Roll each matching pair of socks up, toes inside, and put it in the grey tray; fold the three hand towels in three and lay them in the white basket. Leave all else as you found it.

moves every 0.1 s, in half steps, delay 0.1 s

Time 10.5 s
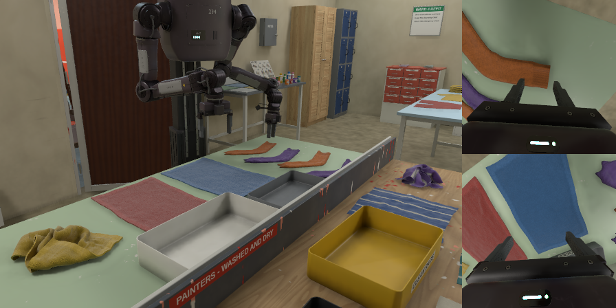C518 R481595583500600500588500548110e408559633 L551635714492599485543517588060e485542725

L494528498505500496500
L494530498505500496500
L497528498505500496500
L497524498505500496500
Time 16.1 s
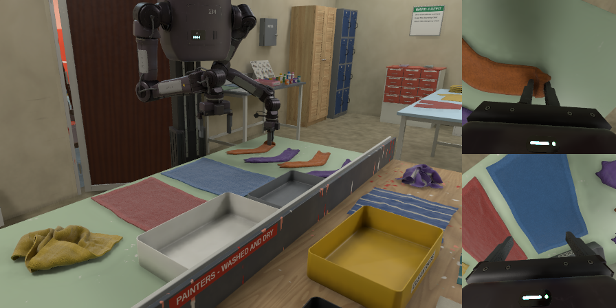C518 R481595584500600500588500548110e408559633 L550645714497600493544507590021e483542724

L495506494497500500497
hold
L495504494498500503497
hold
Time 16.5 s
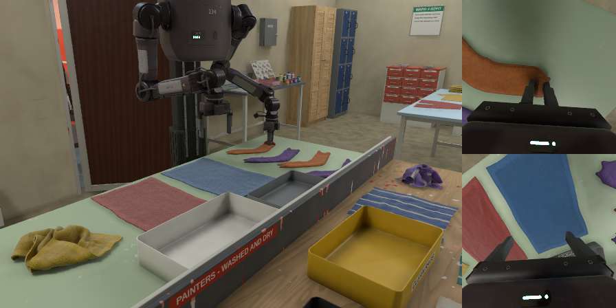C518 R480595583500600500588500548110e408559633 L550645713498600493544507589018e482542724

L497504498497500500497
hold
L497506500500500500497
hold
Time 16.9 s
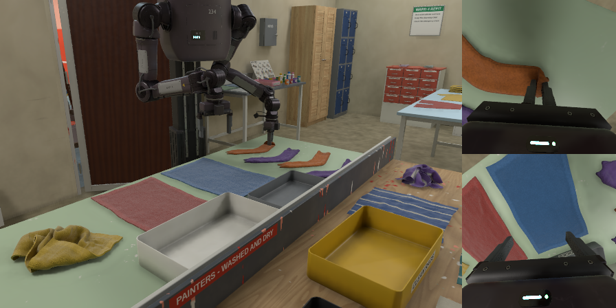C518 R480595583500600500588500548110e408559633 L550645713497600492544509589012e483542723

L499506502500500500497
L497504500
L495492496499500502500
L493476493495500504500
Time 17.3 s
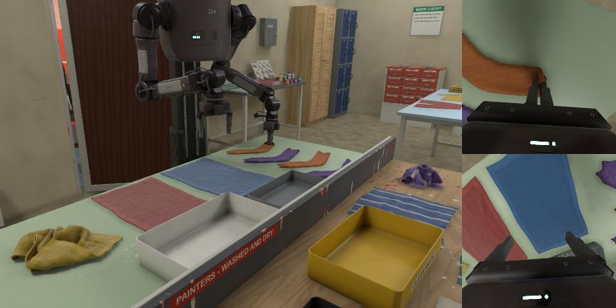C518 R480595583500600500588500548110e408559633 L550645713497600492544508589005e483542724

L495454486490500503497
L493436483488500506500
L492428480487500508500e509492519
L495426479485500507505e517478542
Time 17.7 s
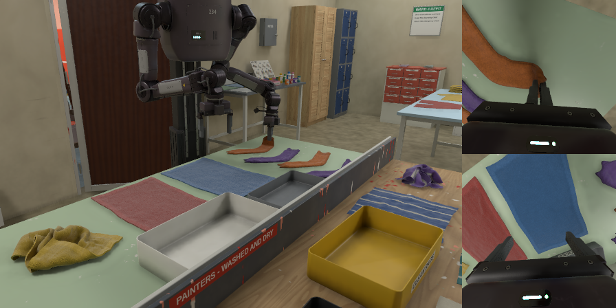C518 R481595583500600500588500548110e408559633 L548636710493599486544515589004e482541724

L498426479484498505500e522466558
L503424475481498506500e525460560
L508424471479498505500e531458557
L515424469479498505500e536454556
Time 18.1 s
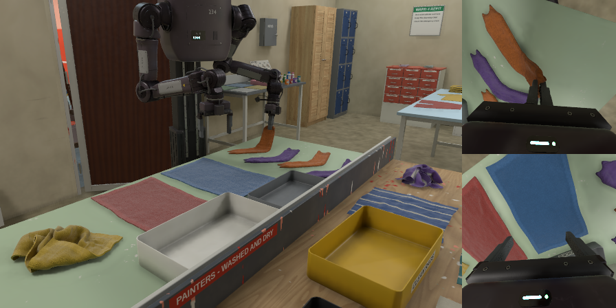C518 R481595583500600500588500548110e408559633 L549619705490596475542527587004e486535734

L519426467480498503500e540454551
L520428465480500503500e540456547
L519430464480498503500e539456541
L520432462482498504500e540454537
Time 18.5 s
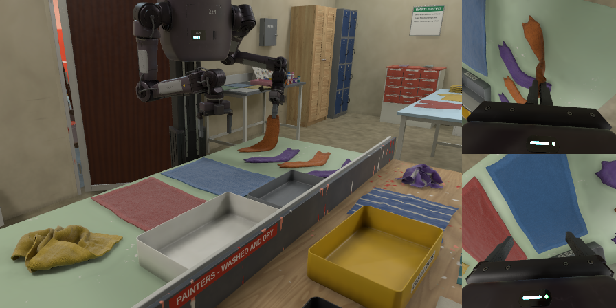C518 R481595584500600500588500548110e408559633 L553603698488591461540540582004e494525746

L522434459482498504500e542456531
L522436456482498504500e536468521
L521436454483498503500e534474517
L524434450483496503500e533482512
